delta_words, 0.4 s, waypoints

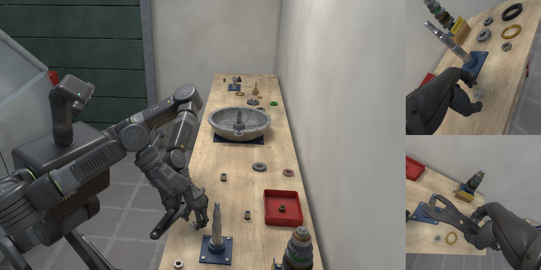R -74 592 755, 0 100 0, 91 0 -41, 31, tips 14 24 124, 23 71 125, 5 70 125, -10 43 56, -22 42 51. L -38 813 964, 0 100 1, -73 0 68, 43, tips 15 -17 124, 24 -75 125, 6 -76 125, -10 -40 66, -22 -39 59. Base. Camera 845, 0 44 90, 100 1 0

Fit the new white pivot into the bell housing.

R up 2 close 15t507545478i498474491m500476489r500499500l500500500 L down 16 tipaway 0t500500500m500500500r500500499l500500500 B500500500
